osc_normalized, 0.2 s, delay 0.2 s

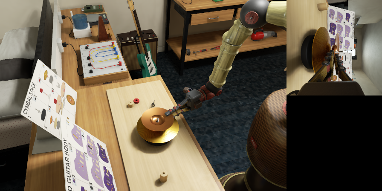R 588 -128 121, 88 44 -17, 15 8 99, 2. Base. Camera 733 647 921, -2 -75 -66, -100 5 -2

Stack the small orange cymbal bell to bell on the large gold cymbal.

[0.000, 0.000, 0.000, 0.000, 0.000, 0.000, 1.00, 0.000, 0.000, 0.000]
